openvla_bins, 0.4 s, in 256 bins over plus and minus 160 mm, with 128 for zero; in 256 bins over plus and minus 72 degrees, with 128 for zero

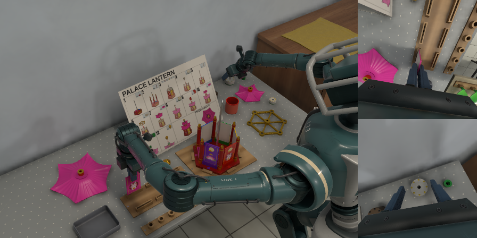R 250 -210 1897, -30 25 92, 88 -31 37, 66. L -160 199 1358, -2 73 68, 58 56 -59, 5. Base. Camera 1175, 2 -73 -68

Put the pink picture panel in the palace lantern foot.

128 128 128 128 128 128 154 128 124 124 128 128 128 0 128 128 128
